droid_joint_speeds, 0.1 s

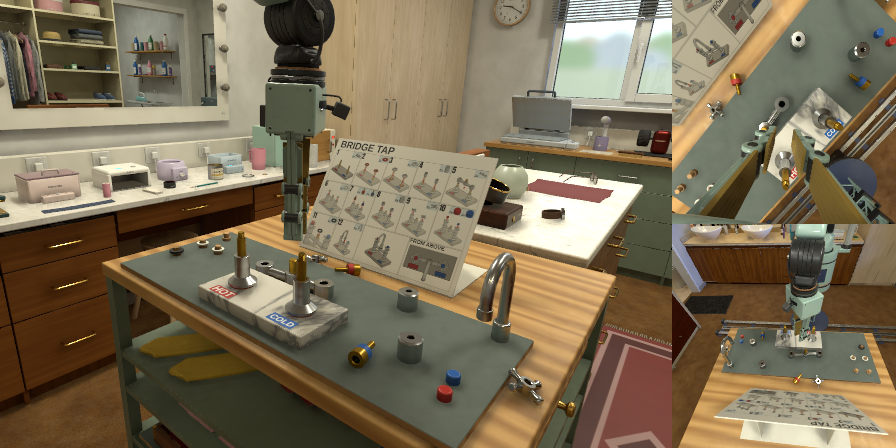R joints 11 47 90 0 43 48, 872 -159 1017, -1 0 -100, -85 -53 1, 30. Torso joints 233. Camera 323 -681 1257, 75 59 -30, 63 -78 4

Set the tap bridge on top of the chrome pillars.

[-0.11, 0.16, -0.13, -0.07, -0.02, 1.13, 0.83, 0.000]
